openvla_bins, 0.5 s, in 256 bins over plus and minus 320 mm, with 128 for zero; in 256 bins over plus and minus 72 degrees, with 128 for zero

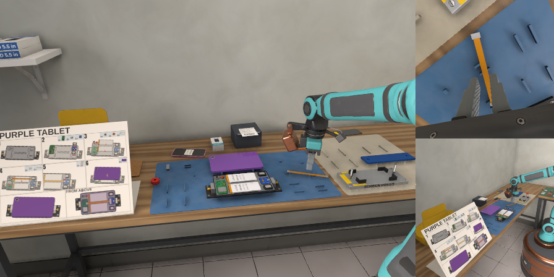R 372 96 1070, 2 89 46, -30 45 -84, 17. Base. Camera 614, -5 -90 -43

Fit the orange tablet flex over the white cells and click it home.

126 129 129 128 128 128 39 128 128 128
